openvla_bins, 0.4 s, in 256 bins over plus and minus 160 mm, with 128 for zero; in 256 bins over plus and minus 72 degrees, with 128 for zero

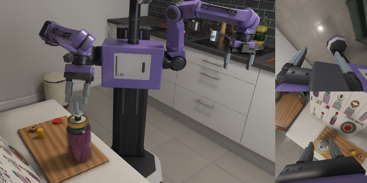R -214 30 911, -10 99 -7, -99 -9 7, 50. L 453 -115 1187, -6 90 42, -100 -5 -3, 94. Base. Camera 687, 6 -90 -42

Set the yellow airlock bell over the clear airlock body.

110 90 131 128 128 128 135 128 128 128 128 128 128 255 128 128 128
